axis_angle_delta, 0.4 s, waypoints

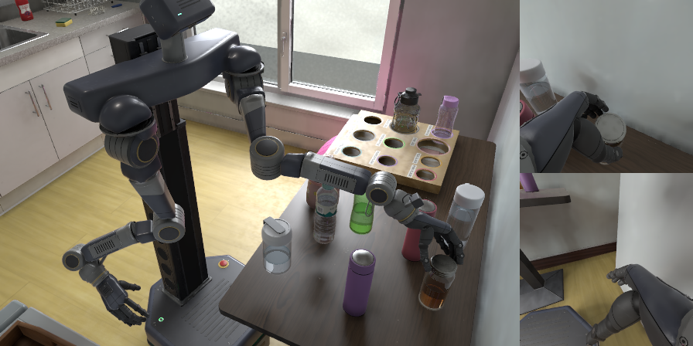R 62 -301 607, 27 54 -80, 89 -45 0, 96, tips 15 -12 123, 21 106 124, 4 106 125, -13 107 122, -28 104 102. L 779 133 896, 52 -38 -76, -59 -80 0, 69, tips 15 -5 125, 21 -89 126, 4 -88 126, -13 -90 122, -28 -92 108. Base. Camera 886 -678 1692, -52 62 -59, 78 63 -3

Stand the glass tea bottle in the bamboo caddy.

left position: 0.1 -0.2 -0.3; gripper: 4.1; thumb: 0.0 -1.1 0.0; index: 0.0 1.2 0.0; middle: 0.0 1.0 0.0; ring: 0.0 1.5 0.0; little: 0.0 1.5 0.1
base: 0.0 0.0 0.0
